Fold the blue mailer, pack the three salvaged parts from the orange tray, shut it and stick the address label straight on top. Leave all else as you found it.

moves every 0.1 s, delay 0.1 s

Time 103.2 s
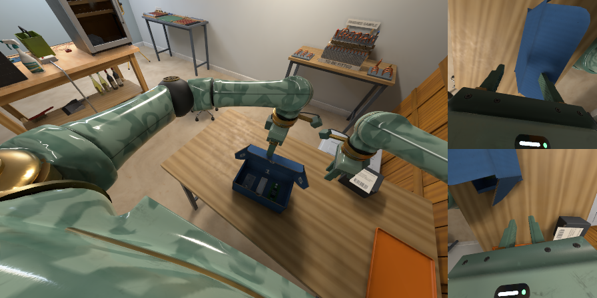C551 R588616313501600502552498586026e616554246 L544606336504600508451509413072e469554334

R500501502501499500500 L500528501501500500497
R500502502 L501526503
R500502501501500499500 L501522503501500500485
R500502501 L501518504
R500502501 L501515504501500499482
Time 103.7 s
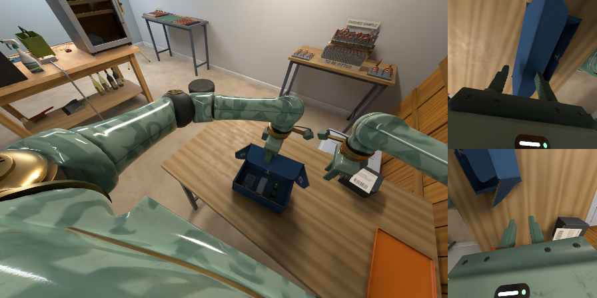C551 R587617314502600504551496586026e616555246 L544618336504600507451508413054e469561332

R500502502501500500500 L501510503
L501505502500500500495
R499501501 L501502501
R500502501501500499500 L500500500500500500526
R500502501 L499493499
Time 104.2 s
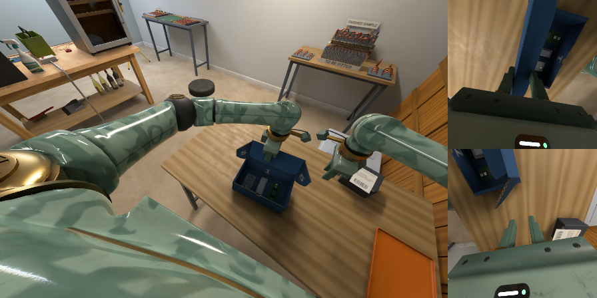C551 R587618315502600505551495586026e615555246 L544623337504600507451509413037e469563331

R500502501 L499484498501500500513
R499501501 L498472497
R499501501501500500500 L498463495
R500501501 L498461496
R500502501501500499500 L498464498500500500460
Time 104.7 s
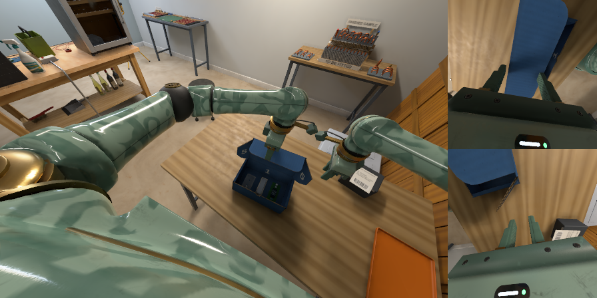C551 R587619316503600506551493586026e615556246 L543610335505600508451510414066e468557333

R500502501 L494478501
R499502501501499499500 L487495503
R499501501 L477506508
R499501501501500500500 L468509514500499500500e469510505
R499501501 L461511522e461512504
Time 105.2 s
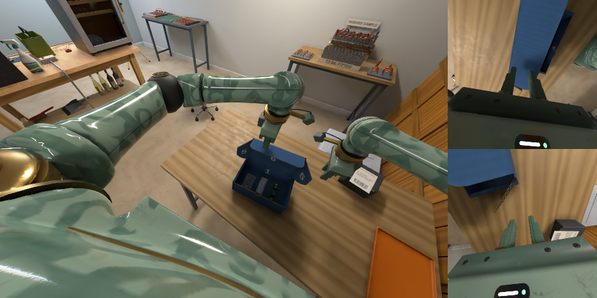C551 R587620316504600507550491586026e615557246 L536604338505600508451510413026e463552336

R500502501501500500500 L458512529e458511502
R500502501501500499500 L460516533500499500500
R500502501 L464521534501499500500
L472525530501499500500
R500501501 L479526523
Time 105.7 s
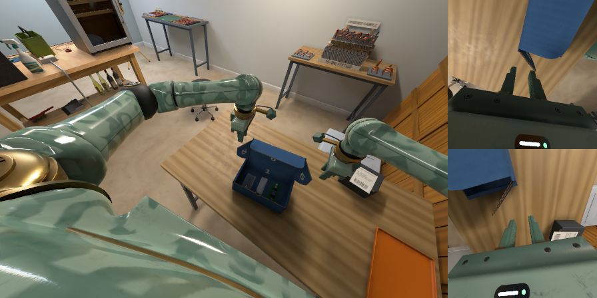C551 R587621317505599509551490586026e615558246 L516613354505599509452510413026e443558337

R500501500501500500500 L487522515
L493516508
L497509503
hold
hold
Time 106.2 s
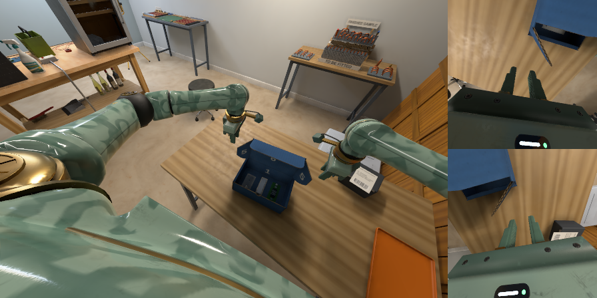C551 R587621317505599510551489586026e614558246 L511622360505599509453510412026e439564335

hold
hold
hold
L500498499
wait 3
R489500501499500500500 L506500491499500500500
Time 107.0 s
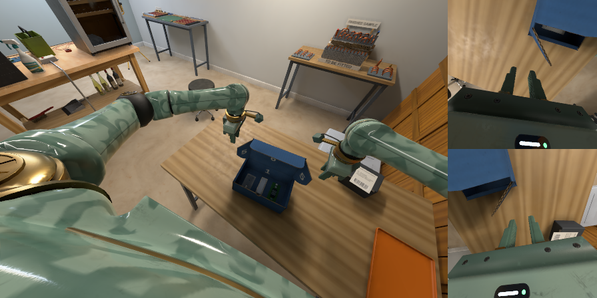C551 R587621317505599510551489586026e614558246 L511622360505599509453510413026e439563335

R479500503498500501500 L514500482498500501500
R473501503498499501500 L517500477498500501500
R474501502 L516501478
R475500503 L516501481
R479499504 L515500485
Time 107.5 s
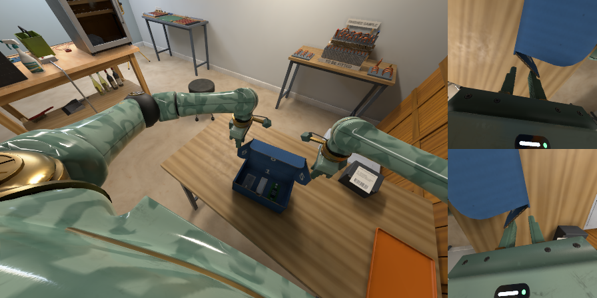C551 R577622318504600507550492586026e610558251 L517622352504600507453508412026e444564335

R483500506 L514499489
R487500506 L512499492
R492500503 L507499495
R493500501501500500500 L504500495501500499500
R492501497505499498500 L502502492505501497500
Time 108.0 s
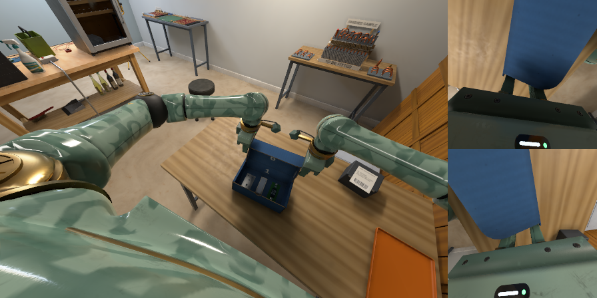C551 R571622321505600507551492586026e607559256 L523622347503600508453508412026e449564335

R491503493511498495500 L499504488510502494500
R488507487516498491500 L496507483516502491500
R485510482520498489500 L493511479520502489500
R484514481521498489500 L493514477520502488500
R484517481519498490500 L493517476518502489500
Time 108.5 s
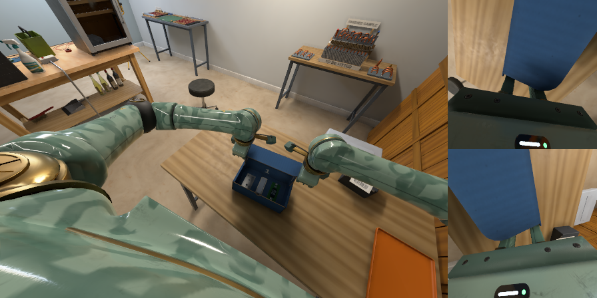C551 R568625316517594529549467581026e610562250 L520625342515594530456533416026e440569333

R484520481514498492500 L493520476514502492500
R484522481508498495500 L493522477509502495500
R485525484505498497500 L494525479505502498500
R487526486503498498500 L496526481504502499500
R489524490501498498500 L498524484
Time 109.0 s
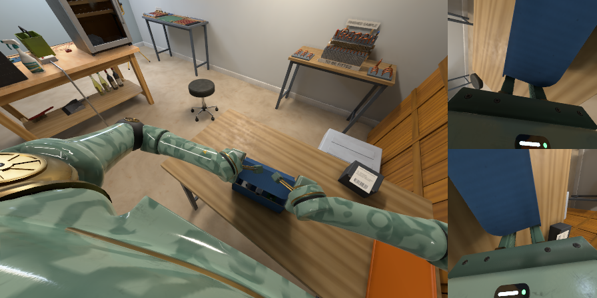C551 R562635306529582550543442569026e609573245 L515635332527582551463557427026e431580327

R491519492 L498519488
R499508494 L496508497
R509496496 L492496505
R520481497498499500500e518479492 L487481515499501501500
R526472498497499502474 L485471520498501502540
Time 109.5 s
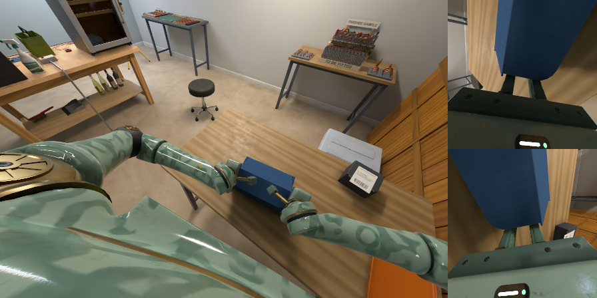C551 R561641301529581551542441569026e608577241 L511641329529581552463559428026e428582324

R521481502497498503500 L489472515498501501540
R513496505498497505500 L494477506499500501540
R512504511498494509500 L496472502
R515507515497491513500 L496462502
R519509519496489516500 L497453501499500500500
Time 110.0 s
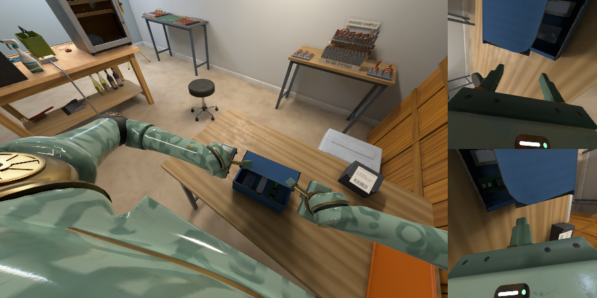C551 R571635303519585549542448574000e617568235 L507627335528582549461557427074e422573327

R521510522495488519500 L500450501497500501500e503472513
R520511524496488520500 L509458499492500504500
R518512524498489520500 L521470496487500508500
R514514524501491519500 L536484492480500512500
R509516524504494518500 L546495488475501514500
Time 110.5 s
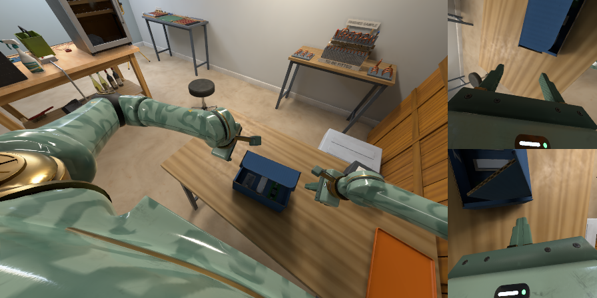C551 R581641315481588543540467586000e621561232 L510606335523589540458546422074e428560334

R503520524506497516500 L552503484473501515500
R499522523508499515500 L552506481474501514500
R497521520508500513500 L551507478478500511500
R497518516507500511500 L548507477484500507500
R496513511505500508500 L541507479492500504500
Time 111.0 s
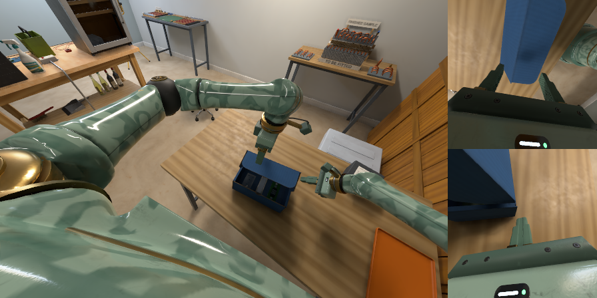C551 R583650327455574550544469584000e613575235 L535607326498600497451497413074e464554335

R497509506503500505500 L533507482497500501500
R498504503501500503500 L523506486
L515504491500500499500
L507502496
hold
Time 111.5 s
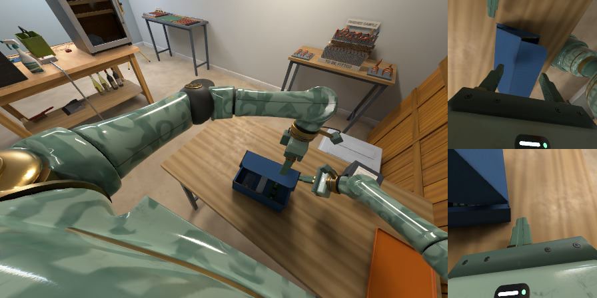C551 R582654331449567553546469583000e607583238 L551610318494599489452488413074e482555328

hold
hold
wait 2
L499500500
hold
hold
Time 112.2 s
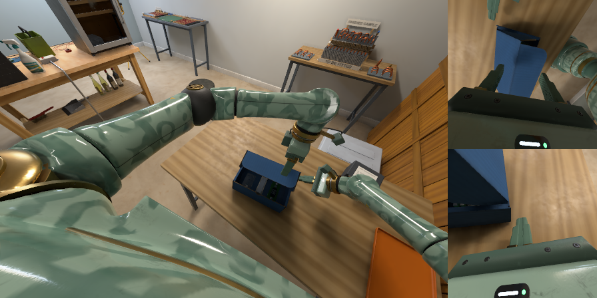C551 R582654331449567553547470583000e607583237 L552610318494599490452488413074e483555328

hold
R490505502 L500511500501500500500
R482509504500501500500 L499522501502501499500
R482507502 L498526499504501498500e494521497
R490501498 L497523496505500497497
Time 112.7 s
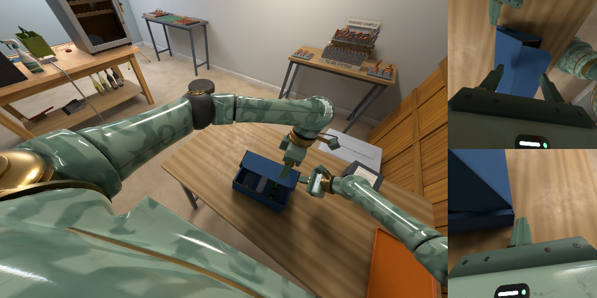C551 R577657332449567554547470583000e605584239 L552616318495600492451490414074e482558327

R496499496 L496525492500500500500
L494528490495500503503
L496528492498500501500
L497526497505500497495
L498524500512500494500
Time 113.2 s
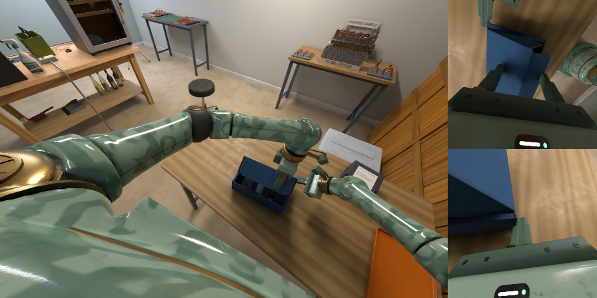C551 R576657331449567554547470583000e605584238 L550629314496600492451491413075e480567325

L499521501515500492488
L501515502515500492500
L501511502513500493495
L500511501510500494500
L499511499506500496497
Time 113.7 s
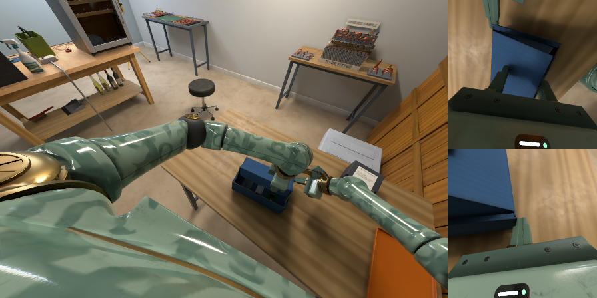C551 R576657331449567554547470583000e605584238 L550638315509598516451518415054e476574324

L498512497504500498500
L497513495502499499500
L496513493495499502500
R501499500 L495513491488500506518
R507496500 L493514488482500510500
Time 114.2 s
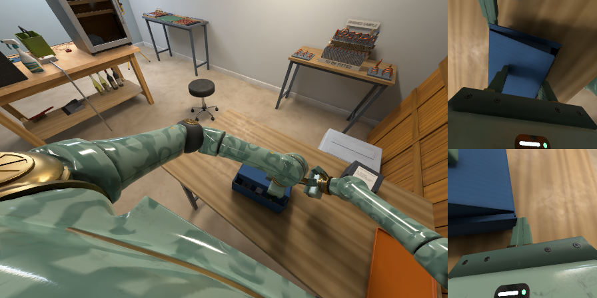C551 R576657331449567554547469583000e605585238 L549641314512597521452524416056e474577323

R512492499500500499528 L491516485480500511537
R512487495497502498500 L495511490486499507500
R508483488493505496500e523470497 L497511495
R507475481488508493500e529452500 L498509497
R508469474484510491500
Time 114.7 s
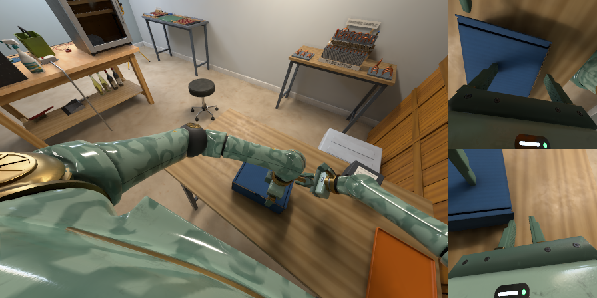C551 R580652329453571552549472583028e611578236 L547647309501600501451502413096e476579321

R509467471482511490500 L499498499
R509469472482511490500 L499492499
R509474477485510492500 L500480501499500501500
R506480483489507494500 L500473501
R503489491494503496500 L500480501
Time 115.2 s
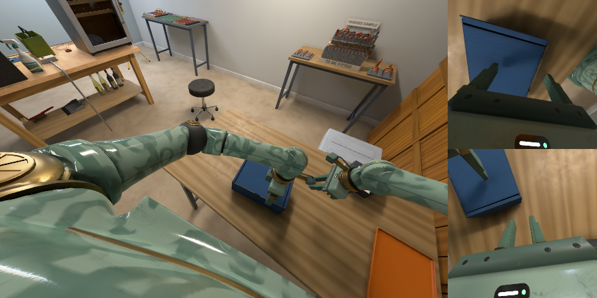C551 R584637315475590536561486578028e621551237 L547644309500600501451501413096e476577322

R501496497
R500500500499500500500
R499500500
R500500499500500500503 L500499500500500500460
R506499499502501497500 L495497502500498500460
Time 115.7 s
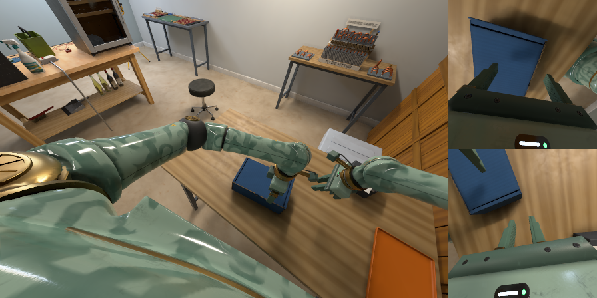C551 R585634313478592531563489577029e622548237 L547640309500600500451500413096e476575323

R514500498505503492500 L488495505500494500460
R526501496509505485500 L479492510500489500468
R536502494512507480500 L470490514500485500500
R545503494516510475500 L462487518500481500500
R551504494519512470500 L456485521500478500500
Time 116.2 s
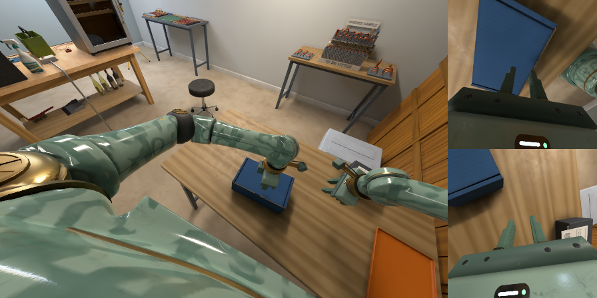C551 R598635311504589545563463568031e624548232 L537636314500600500467500406028e468573328

R554503494520512468500 L454483522500476500500
R553503494520512468500 L453484522499476500500
R548508496520511470500e491536495 L454484522499476501500
R541513499518510472500e485538505 L455484522500477501500
R532517502515509476500e481538511 L459486520500479501500
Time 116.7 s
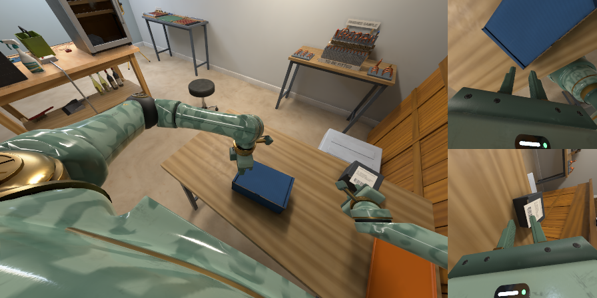C551 R624638309555553564541415535031e624563223 L513627326500600500510500400028e443565335

R522518503512507481500 L464488517500482500500
R513516503508505487500 L474491512499487500500
R507512503504503492500 L484493508500492500500
R503507501502502496500 L492497504500496501500
hold
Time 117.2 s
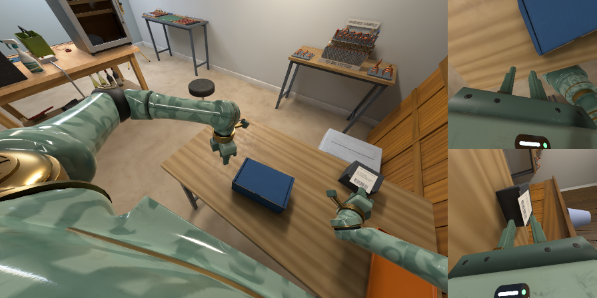C551 R633646311572526565520403517031e614578229 L499622334501600500534500406028e427559334

hold
hold
R506500506
R512501513
R516501516
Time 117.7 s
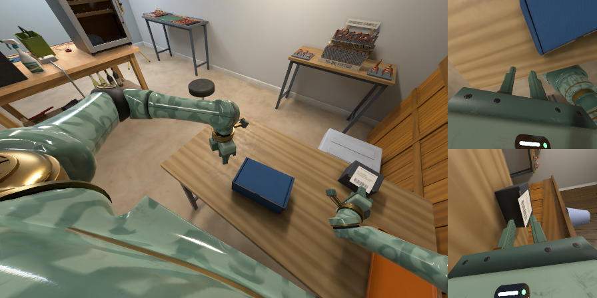C551 R635646312572525564519403517031e613579230 L499622334500600500534500406028e427558335

R516500515
R513499512
R511498509
R506498505
R503499503
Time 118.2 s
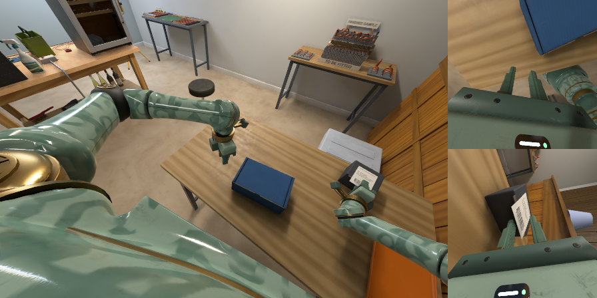C551 R642647319572525564519403517031e611579235 L499622334500600500534500406028e427558335

Re500497503
hold
hold
R500499499500500500469
hold
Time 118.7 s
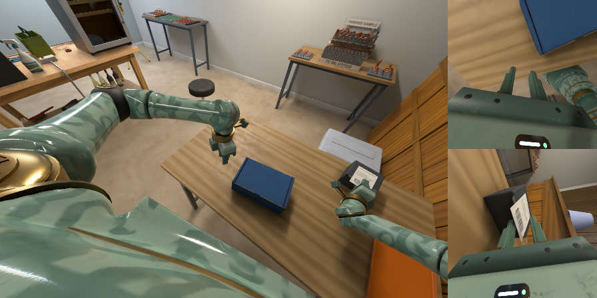C551 R642646319572526564519403517026e611578236 L499622334500600500534500406028e427558334

hold
hold
R500500500499500501500
R501499500496500504500
R501497501493500508500
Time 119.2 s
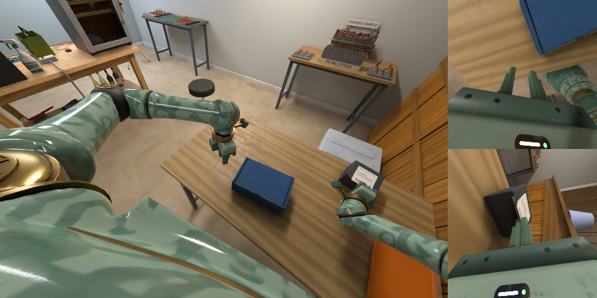C551 R642646319572527564521404518000e611578236 L499622334500600500534500406028e427558334

R501495501491500510500
R501494501491500510500
R501490501493500508500
R500485500496500505500
R500477500499500501500e509483496
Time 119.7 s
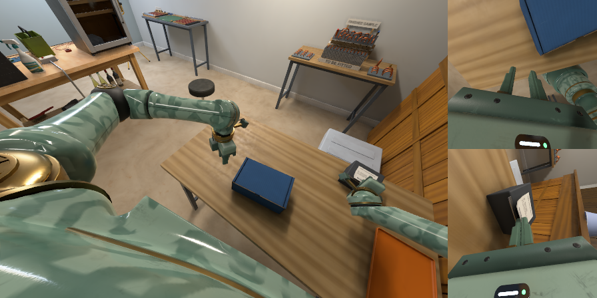C551 R643643320566547559535412531000e617569234 L499622334500600500534500406028e427558334

R500473500502500498500e508485494
R500474500503500496500e506489494
R500479499503500496500
R500487499
hold
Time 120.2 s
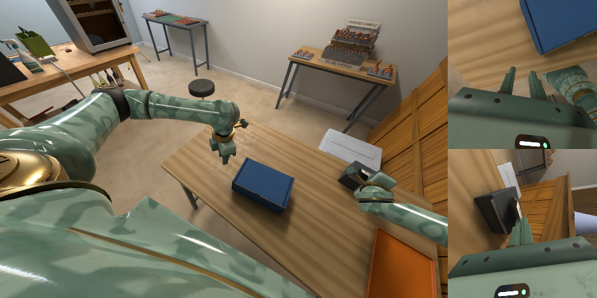C551 R643631320568543560532410528000e621563231 L499623334500600500534500406028e427558335

hold
hold
hold
R499494500
R499489500
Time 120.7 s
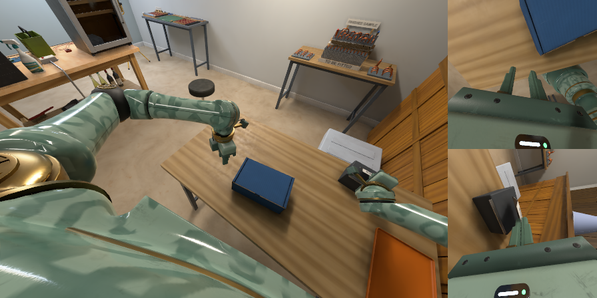C551 R643631319568542560532409528000e621563231 L499623334500600500534500406028e427558334

R500490500
hold
hold
hold
B500497500
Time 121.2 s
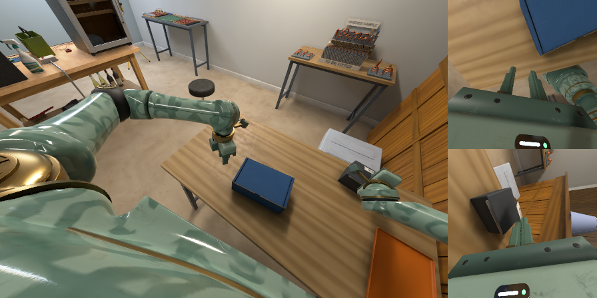C551 R643628320568542560532409528000e622561230 L499623334500600500534500406028e427558334

B498487502
B496476503
B496470504
B496472504
B497481503
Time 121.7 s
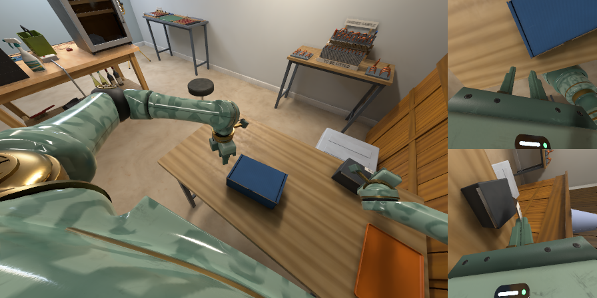C551 R643628320568542560532409528000e620561231 L498622334500600500534500406028e425559336

hold
hold
hold
hold
hold
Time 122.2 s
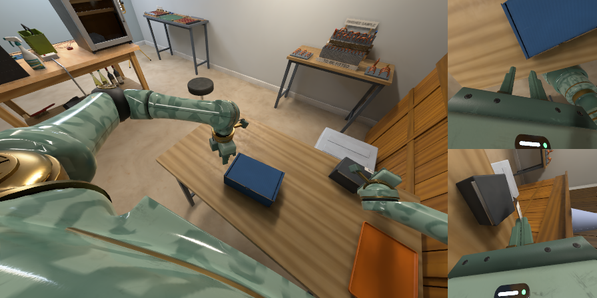C551 R643627320568542560531409528000e622561230 L499623334500600500534500406028e427558334

hold
hold
R495499500500498500500 L500500501500499500500
R489500500500494500500 L502501501500497500500
R479500501500488500500 L504502501500495500500
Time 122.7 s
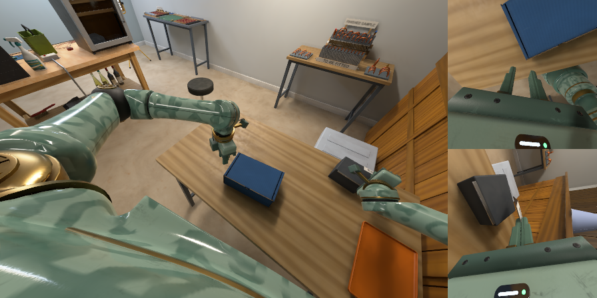C551 R641628320566542562531409529000e622561230 L499623334500600500535500406028e427558334

R467500502500482500500 L506503502500493500500
R455500503499476500500 L507504503500492500500
R446500504499472500500e505491493 L508504504500491500500
R442500504499469500500e504490496 L508504504500490500500
R441500504499468500500e503492497 L508505505500489500500
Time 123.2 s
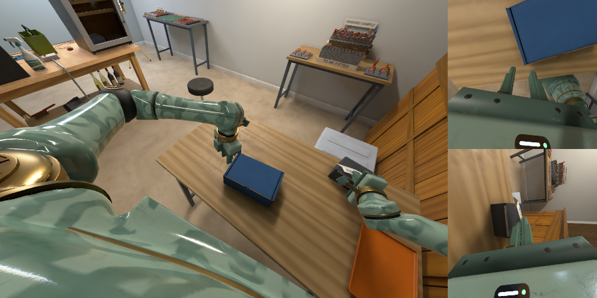C551 R620628321538543582517410539000e624559226 L502625336499600500548500412028e430559335

R440500503500468500500e501495500 L508505505501489499500
R440500503500468500500 L508505504501490499500
R440500504499467500500 L509504504500490500500
R439500504499467501500 L508505504500490500500
R439500504499467501500e495509509 L509505505500490500500
